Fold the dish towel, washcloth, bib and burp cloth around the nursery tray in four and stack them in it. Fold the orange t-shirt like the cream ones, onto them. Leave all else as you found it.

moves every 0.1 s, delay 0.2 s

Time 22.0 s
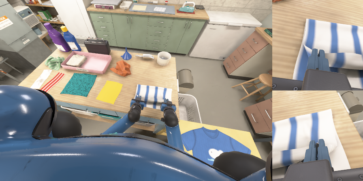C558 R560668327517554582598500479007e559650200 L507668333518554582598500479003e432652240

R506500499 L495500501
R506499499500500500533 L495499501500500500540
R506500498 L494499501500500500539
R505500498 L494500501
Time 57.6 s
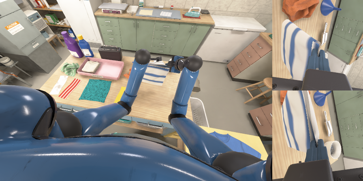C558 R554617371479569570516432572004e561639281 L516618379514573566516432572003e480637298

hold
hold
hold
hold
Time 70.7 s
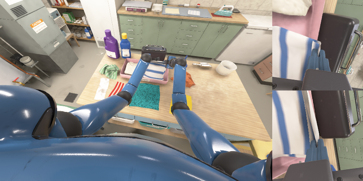C558 R565647415481562576514425564004e565629293 L526649423515566574513424564003e481627311

R503511513502500500500 L503511512502500500500
R503511511 L503511511502500500500
R503509510502500499500 L503509510502500499500
R502508509 L502508509
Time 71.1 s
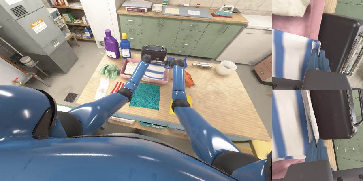C558 R566654421482560578514423562004e565626296 L528655429516564576513423562003e482623314

R502507508 L501507508501500500500
R501503504501500500500 L501504504501500500500
hold
R500499499
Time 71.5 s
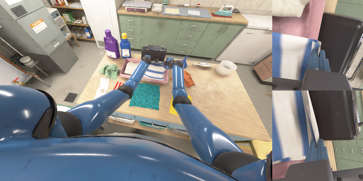C558 R567657425482558579513421561004e566623299 L529659433516562577513422561003e483620316

hold
hold
R499497498 L499497498
R498493494499500500500 L498493495499500500500
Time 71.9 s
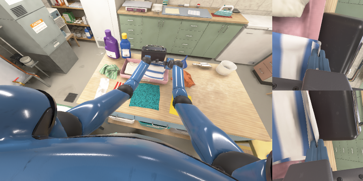C558 R567657425482558579513421560004e566623299 L529658433516562577513422561003e483620316

R498490491 L497489491
R498487489499500500500 L497487488499500500500
R497485488498500500500 L497486487499500500500
R497485487 L497485487499500500500
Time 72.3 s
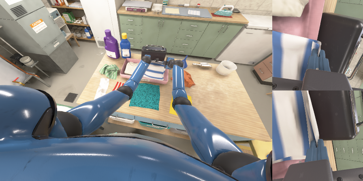C558 R566654422482559579513422561004e565626296 L528655430516563576513422562003e482624313

R497485486499500501500 L497484487498500501500
R497483486498500501500 L497483486
R497482485498500500500 L497482485498500500500
R496481484498500500500 L496481484498500500500
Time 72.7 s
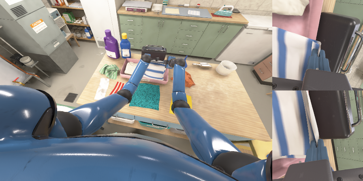C558 R565647416482561577514424563004e565629293 L527648424516565575513424563003e481627310

R495481483498500500500 L495480484498500501500
R495480483498500500500 L496480484498500501500
R496479483498500501500 L496480483498499500500
R496479483498500501500 L496480483498499500500
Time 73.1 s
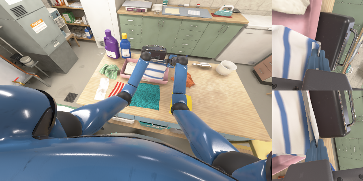C558 R563637408482563575514426566004e564632291 L525639416516567572514426566003e480629308

R496479483498500500500 L496479483498500501500
R496479483498500500500 L496478483498500501500
R496477484498500501500 L496477483498500500500
R496475484498499501500 L496475484498500500500
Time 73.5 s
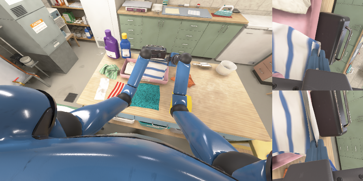C558 R562629401482565574515427567004e563632290 L523630409515569571514428568003e481630307

R496475484498499500500 L496475484498500501500
R496477484498500500500 L496477484498500501500
R496481484498500500500 L496481484498500500500
R496486484498500500500 L496486484498500500500
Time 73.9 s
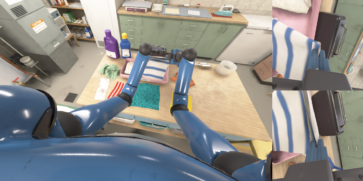C558 R560617393481567572515430570004e563631291 L521619401515571568515430570003e482629308

R495492483 L496492483
R495497483499500501500 L495497483
R496500483 L495500483
R496500482 L496500482
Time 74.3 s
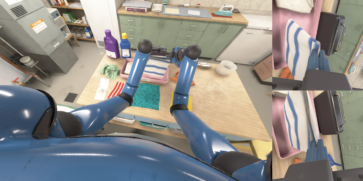C558 R558613385480568570516431571004e563632290 L519615393515573567515431571003e482630306

R496500483 L497500483
R496500485 L497500485
R497500490 L497500490
R499500496 L498500496
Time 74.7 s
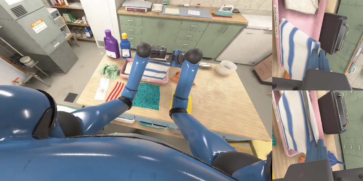C558 R556614379480568570516431571004e562635286 L518615387515573567515431571003e482633303

hold
hold
hold
hold
